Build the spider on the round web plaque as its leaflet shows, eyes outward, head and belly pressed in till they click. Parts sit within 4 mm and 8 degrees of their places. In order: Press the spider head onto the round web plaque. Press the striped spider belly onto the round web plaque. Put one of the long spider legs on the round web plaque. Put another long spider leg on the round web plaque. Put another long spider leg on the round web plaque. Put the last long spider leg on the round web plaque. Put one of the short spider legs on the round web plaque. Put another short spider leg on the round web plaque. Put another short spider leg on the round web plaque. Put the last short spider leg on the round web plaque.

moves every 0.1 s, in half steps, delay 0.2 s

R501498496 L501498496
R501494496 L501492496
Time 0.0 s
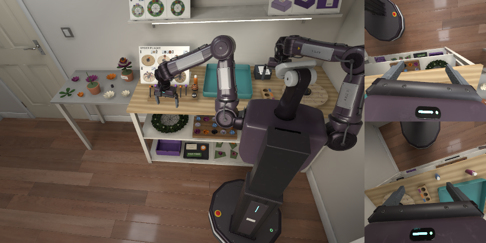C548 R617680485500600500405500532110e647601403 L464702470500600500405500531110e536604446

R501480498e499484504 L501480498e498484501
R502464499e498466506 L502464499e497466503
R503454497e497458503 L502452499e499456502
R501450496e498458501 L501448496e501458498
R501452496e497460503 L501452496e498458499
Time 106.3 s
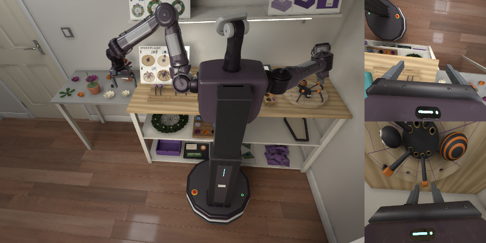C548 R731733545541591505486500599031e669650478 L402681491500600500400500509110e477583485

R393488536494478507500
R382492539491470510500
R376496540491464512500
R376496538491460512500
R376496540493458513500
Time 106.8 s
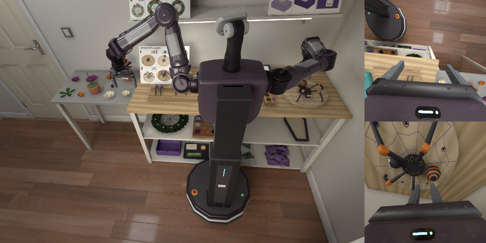C548 R703729555533594508464505593026e669647478 L402681491500600500400500509110e477583485

R378496540493458513500e478490536
R378498540493458513500
R378494540497460512500
R376496538497462512500
R378496538497464510500
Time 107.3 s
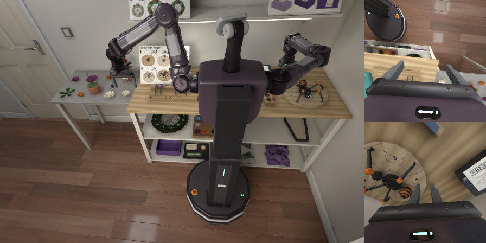C548 R669729566518597513430504571026e664646486 L402681491500600500400500509110e477583485

R378496540500470508500e461498548
R380494539500478506500e454492550
R382494539501488502500
R382494539
R380496539e417492563
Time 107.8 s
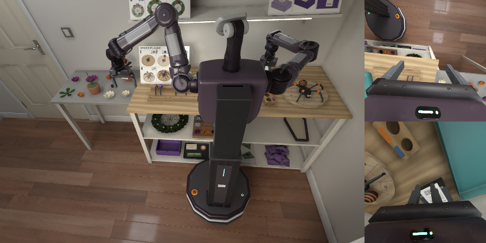C548 R636728578509598515415500552026e652645499 L402681491500600500400500509110e477583485

R383496537e408488560
R385494538e403498553
R385494538e395502547
R396494535
R409494530
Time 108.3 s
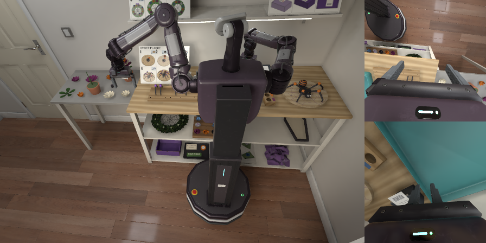C548 R603727589509598515415500552026e628644514 L402682491500600500400500509110e477583485

R435496518
R463498509
R487498503
hold
hold
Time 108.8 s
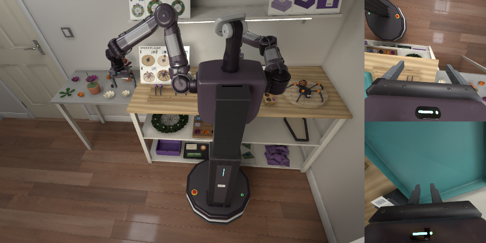C548 R587726595509598515415500552026e611645518 L402681491500600500400500509110e478583485

hold
hold
hold
R503500497
R505500495
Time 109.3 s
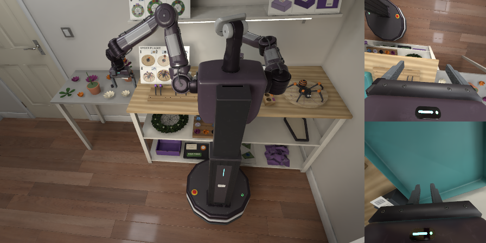C548 R587726595509598515415500552026e611645518 L402681491500600500400500509110e477584485

hold
hold
hold
hold
B499504503
B497512509
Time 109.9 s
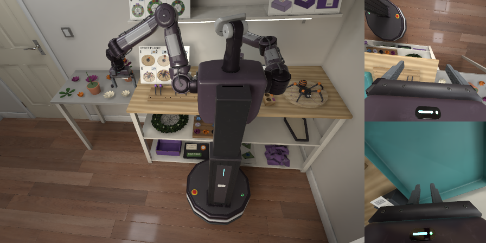C548 R587726595509598515415500552026e611645518 L402681491500600500400500509110e477584485

R499498496 B495521515
B493529521
B491536527
B490542532
B488547536
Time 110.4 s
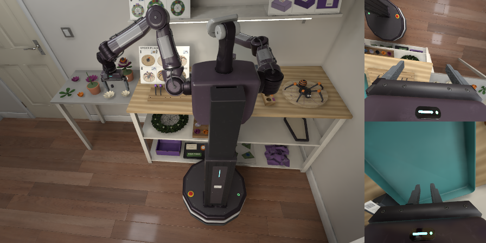C548 R564727595508598516411500546026e593645520 L386681480500600500400500502110e461584478

B487551539
B486555541
B485557542
B484557543
B485556543
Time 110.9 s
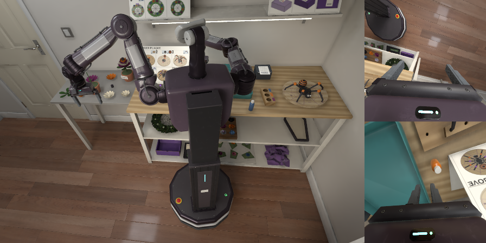C548 R509727590506598517405500532026e550645520 L351681449500600500401500487110e426584459

B486554541
B487551538
B488546535
B489541531
B491535526
